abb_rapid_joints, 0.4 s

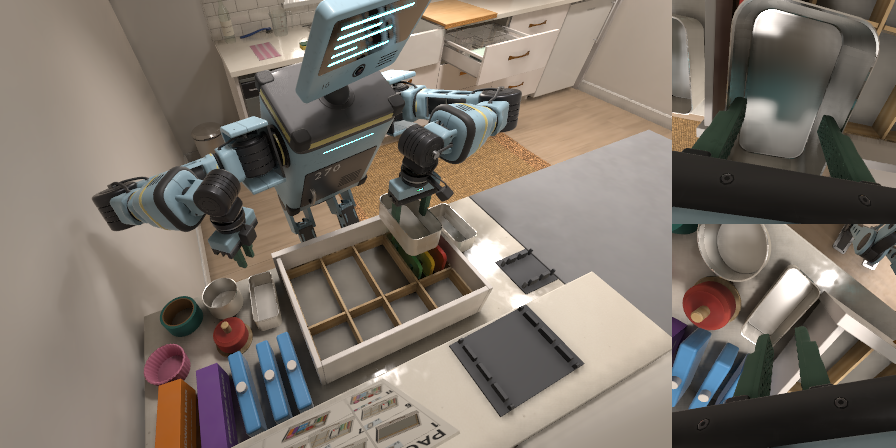R joints 133 91 -83 136 -72 107 -171, 297 -390 196, 0 0 -100, -62 79 0, 22. L joints 129 16 -85 102 106 -96 79, 418 13 209, -1 0 -100, -15 -99 0, 68. Torso joints 423. Base. Camera 825 -419 802, -60 32 -73, 52 85 -6
T_ROB_R: MoveAbsJ [132.7,91.4,-83.4,136.3,-72.2,107.0,-170.6], vmax, fine, tool0;
T_ROB_R: g_MoveTo 22.4;
T_ROB_L: MoveAbsJ [129.4,16.1,-85.3,102.2,105.7,-95.7,79.0], vmax, fine, tool0;
T_ROB_L: g_MoveTo 68.4;
Set_torso [422.7];
Set_base [0.0,0.0,0.0];

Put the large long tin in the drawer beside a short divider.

T_ROB_R: MoveAbsJ [132.7,91.2,-83.5,136.4,-72.2,106.9,-170.5], vmax, fine, tool0;
T_ROB_L: MoveAbsJ [127.9,5.2,-87.7,94.0,103.3,-92.5,80.9], vmax, fine, tool0;
T_ROB_L: g_MoveTo 71.3;
